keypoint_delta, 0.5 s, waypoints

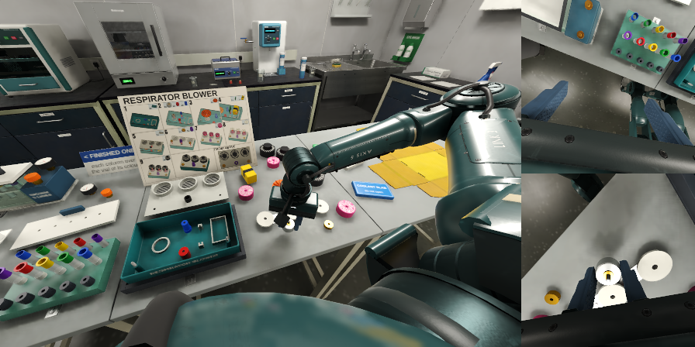R 78 428 273, 0 100 0, -97 0 23, 34. L -531 210 41, 0 100 0, 90 0 43, 110. Base. Head -26 41. Camera 476, 0 66 75, 100 0 0

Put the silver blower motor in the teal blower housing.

R411437488493500505508500496 L500501500 B500500500 E500500
